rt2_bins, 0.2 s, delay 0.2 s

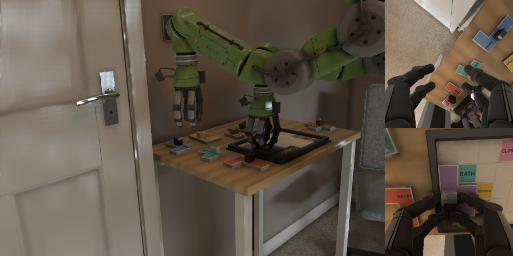R 386 98 835, 0 0 -100, 0 -100 0, 26, tips 18 -20 146, 18 22 146, -18 8 141, -18 -9 142. L 488 298 936, -1 0 -100, 58 -82 0, 51, tips 18 34 147, 18 -33 146, -18 -33 146, -18 33 146. Base. Camera -219 892 1162, 73 -63 -26, -66 -75 -5

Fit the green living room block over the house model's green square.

0 132 125 143 128 128 129 149 128 128 128 128 128 128 128 130 128 128 126 128 128 128 128 128 128 128 151 128 128 128 128 128 128 128 128 128 128 128 128 128 128 128
